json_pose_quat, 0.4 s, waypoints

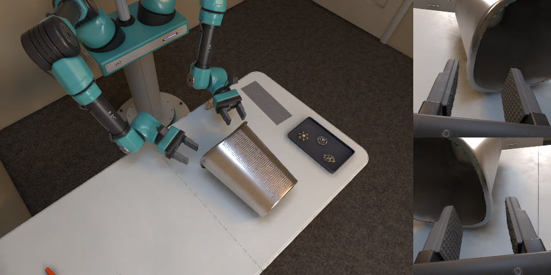R 743 -226 96, 94 33 -12, 33 -94 -4, 50. L 735 -7 99, 95 -29 -11, -28 -96 4, 50. Camera 1149 -511 963, -41 36 -84, 65 76 1
{"right": {"position": [0.743, -0.226, 0.096], "rotation": [0.125, -0.740, -0.111, -0.651], "gripper": 0.050}, "left": {"position": [0.735, -0.007, 0.099], "rotation": [0.110, 0.741, -0.094, 0.656], "gripper": 0.050}}

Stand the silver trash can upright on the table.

{"right": {"position": [0.792, -0.205, 0.092], "rotation": [0.127, -0.739, -0.113, -0.651]}, "left": {"position": [0.781, -0.016, 0.095], "rotation": [0.107, 0.741, -0.090, 0.657]}}
